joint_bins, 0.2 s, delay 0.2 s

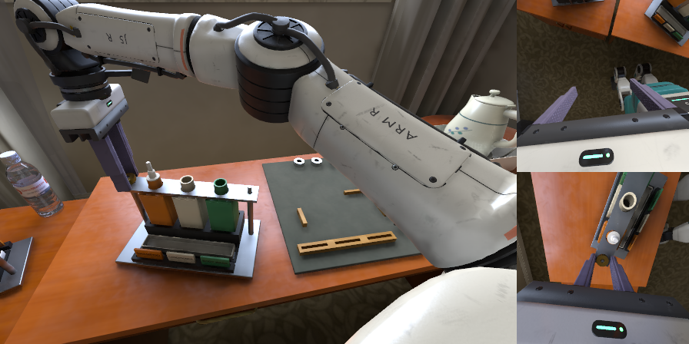R joints 109 -2 -104 40 -66 96 159, 578 -25 151, 0 0 -100, -89 46 0, 35. L joints 6 138 33 100 -32 109 -147, 280 301 366, 0 0 -100, 0 -100 0, 128. Torso joints 209. Base. Head -34 37. Camera 142 -48 432, 66 -44 -61, -56 -83 0

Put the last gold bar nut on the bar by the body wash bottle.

132 125 129 121 129 134 125 69 128 128 128 128 128 128 128 255 128 128 128 128 128 128
